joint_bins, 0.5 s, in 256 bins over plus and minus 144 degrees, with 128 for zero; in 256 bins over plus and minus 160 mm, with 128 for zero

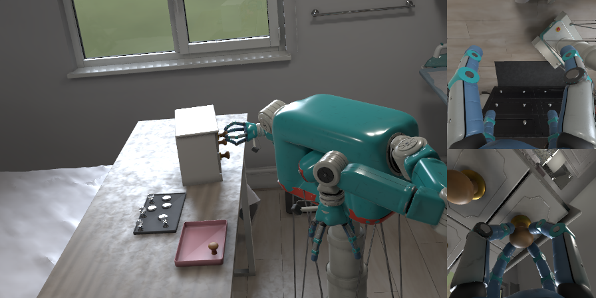R joints -17 -1 120 109 104 -84 -60, -39 -655 178, 82 -58 1, -3 -3 100, 31, tips 0 -22 123, 22 0 122, 0 22 122, -22 0 122. L joints 71 68 -46 124 -79 105 -17, 378 254 253, 0 1 -100, 0 -100 -1, 126, tips 0 73 123, 73 0 123, 0 -73 123, -73 0 123. Torso joints 494. Base. Camera 1277 1009 1065, -56 -72 -41, -76 65 -11

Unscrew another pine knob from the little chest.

125 126 124 128 130 131 180 79 128 125 128 130 128 128 128 131 128 125 128 128 128 128 128 128 128 128 128 255 128 128 128 128 128 128 128 128 128 128 128 128 128 128 128 128
